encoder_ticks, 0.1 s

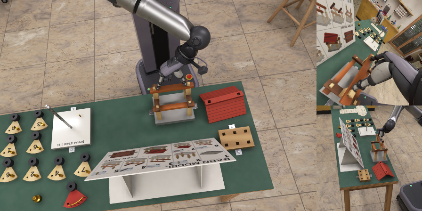R joints 136 9 45 84 115 97 -28, 513 -97 197, 19 -3 -98, -18 -98 -1, 58, tips 15 -8 104, 14 87 105, 5 37 62, -8 34 55. Torso joints 680. Base. Camera 946 -204 958, -44 5 -90, 29 95 -9
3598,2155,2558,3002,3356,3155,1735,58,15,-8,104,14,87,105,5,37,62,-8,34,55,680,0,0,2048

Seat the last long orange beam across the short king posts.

3597,2152,2557,2993,3359,3160,1726,43,10,-4,105,12,84,106,5,37,62,-8,35,55,679,0,0,2048
